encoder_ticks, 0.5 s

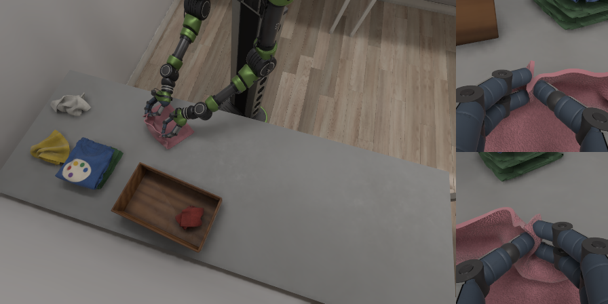R joints -17 -7 75 96 -21 3, 565 -77 847, 90 -5 -43, -6 -100 0, 0, tips 0 -6 145, 12 9 147, -12 9 146. L joints -13 -5 73 90 -31 5, 575 70 848, 90 -5 -43, -6 -100 0, 1, tips 0 9 146, 12 -9 148, -12 -9 147. Torso joints 744. Base. Camera 651 619 1835, -23 -25 -94, -74 68 1
1853,1964,2899,3139,1808,2081,0,0,-6,145,12,9,147,-12,9,146,1899,1986,2879,3071,1694,2103,1,0,9,146,12,-9,148,-12,-9,147,744,0,0,2048

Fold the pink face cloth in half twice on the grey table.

1808,1932,2838,3593,1777,1582,0,0,19,129,12,-12,137,-12,-10,137,1883,1950,2822,3366,1669,1745,0,0,-18,129,12,15,136,-12,13,136,744,0,0,2048
